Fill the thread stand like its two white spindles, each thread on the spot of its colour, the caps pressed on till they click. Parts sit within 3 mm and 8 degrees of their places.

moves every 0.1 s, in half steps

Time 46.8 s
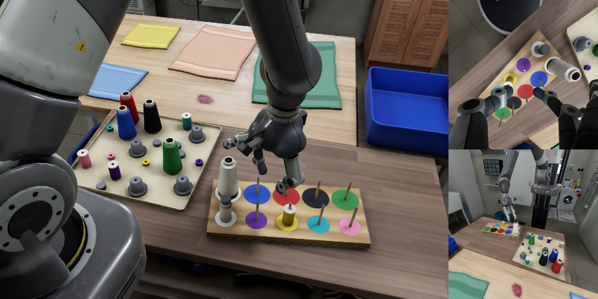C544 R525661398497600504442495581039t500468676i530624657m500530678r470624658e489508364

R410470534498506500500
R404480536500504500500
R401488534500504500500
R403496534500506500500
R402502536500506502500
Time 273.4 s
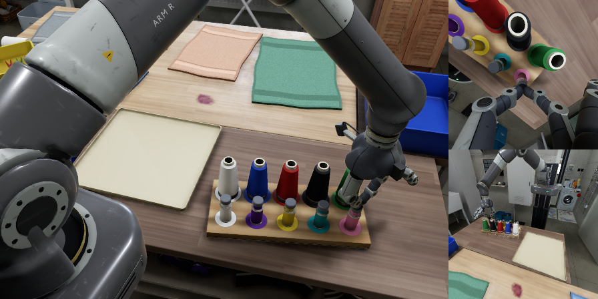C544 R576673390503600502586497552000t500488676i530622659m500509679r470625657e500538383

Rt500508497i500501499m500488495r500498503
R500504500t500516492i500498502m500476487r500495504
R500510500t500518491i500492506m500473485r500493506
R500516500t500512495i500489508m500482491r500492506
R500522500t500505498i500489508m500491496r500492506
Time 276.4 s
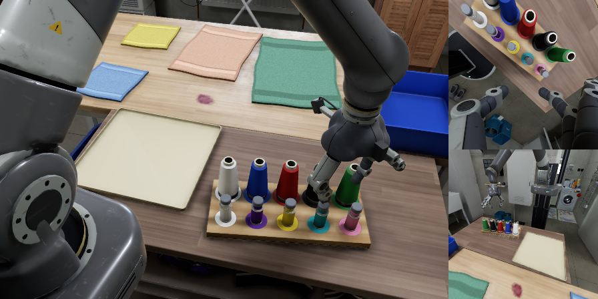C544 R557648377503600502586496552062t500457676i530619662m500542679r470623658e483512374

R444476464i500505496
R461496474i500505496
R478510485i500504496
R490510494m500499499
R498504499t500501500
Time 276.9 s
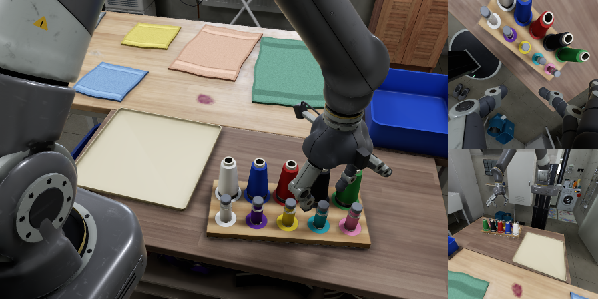C544 R549647372503600502586497552062t500456675i530624657m500541678r470625657e479506369

Rm500499500
hold
hold
hold
hold
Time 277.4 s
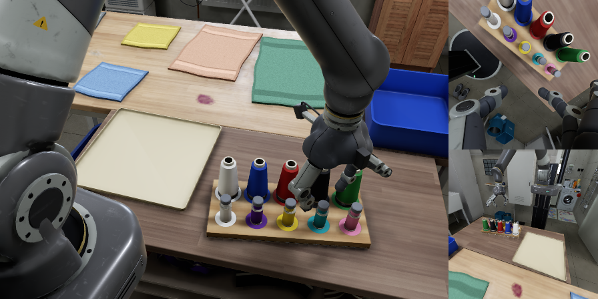C544 R549647372503600502586497552061t500457675i530625657m500541678r470625657e479507370

hold
hold
hold
hold
hold
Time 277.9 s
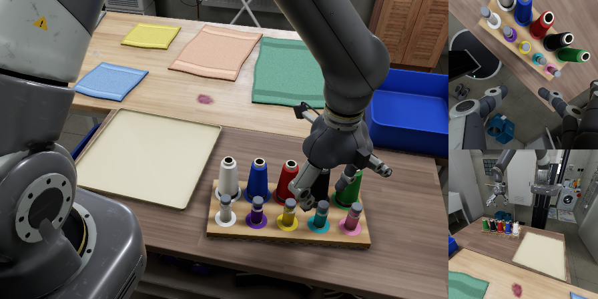C544 R549647372503600502586497552061t500457675i530625657m500541678r470625657e479507370

done
